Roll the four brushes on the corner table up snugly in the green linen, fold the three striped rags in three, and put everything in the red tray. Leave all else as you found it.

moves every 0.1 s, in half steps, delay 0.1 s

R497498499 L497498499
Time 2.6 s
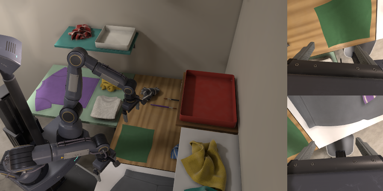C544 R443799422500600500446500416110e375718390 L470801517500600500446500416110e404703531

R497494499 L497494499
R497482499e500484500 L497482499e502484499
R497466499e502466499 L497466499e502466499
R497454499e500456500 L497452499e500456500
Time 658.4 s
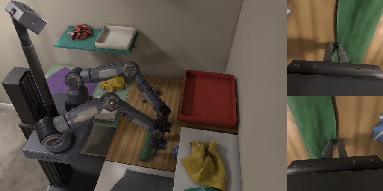C544 R506848481495600501598505479013e446744491 L514848513495600501402495521013e470741553

R514498484 L516500495499500498500
R515496486499500498506 L517498494498500497506
R513490490498500497500 L514488496500500496500
R509482495500500496503 L510480497500500496503
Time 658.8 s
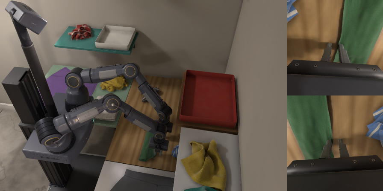C544 R510848479497600501598503479019e447745489 L518848512497600500402497521019e470743552

R505472497500500496500e499480494 L506474499500500496500
R503472498500500496500 L503472498500500496500
R502480499 L501480497
L500492500499500498500
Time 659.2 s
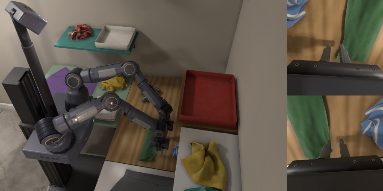C544 R511843478500600500598500479022e446741488 L519843512500600500402500521022e469739552

hold
hold
R476492491500500500515 L479490515500500500515e496486521
R455486483500500500529 L463484532500500500529e491468536
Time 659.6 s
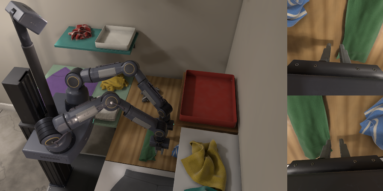C544 R511843478500600500598500479022e446740489 L519843512500600500402500521022e469739553

R444480480 L455480541e487460541
R444480480500500500538 L455482541500500500540e486464539
R445482479 L457482540500500500528
R447482478500500500524 L457482540500500500528
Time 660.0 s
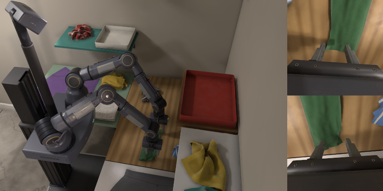C544 R500839474500600500598500479063e442730490 L510839521500600500402500521059e466730561

R445482479 L456480543
R449484482 L460482538
R467490487 L473490521
L488496507
